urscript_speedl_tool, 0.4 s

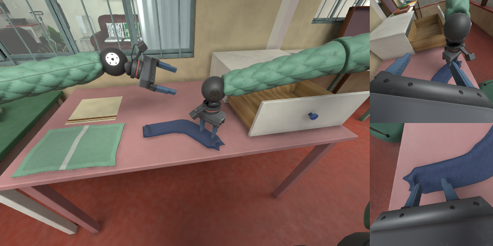R 102 447 455, 0 100 0, -74 0 68, 50. L -45 238 526, 91 38 18, 1 40 -92, 100. Base. Camera 492, 0 66 76, 100 0 0

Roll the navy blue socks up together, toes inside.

speedl(in_tool([0.000, 0.000, 0.000, 0.00, 0.00, 0.00]), a=5) # right
rq_move(140) # right
speedl(in_tool([0.068, -0.112, -0.034, 0.50, 0.47, -0.74]), a=5) # left
rq_move(23) # left
set_base([0.000, 0.000, 0.000])
